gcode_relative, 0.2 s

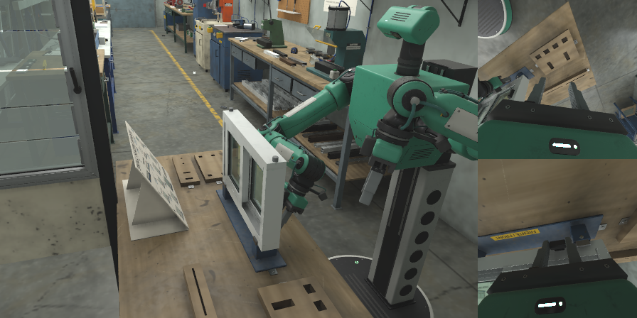R 544 124 880, 46 -1 -89, 0 100 0, 33. L 507 469 1185, 24 0 -97, 63 76 15, 48. Base. Camera 961 1010 1577, -27 -86 -44, -96 30 2

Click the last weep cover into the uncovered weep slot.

T1 G91 G1 X7.7 Y-0.4 Z-0.2 A0.0 B0.0 C0.0 S23.8
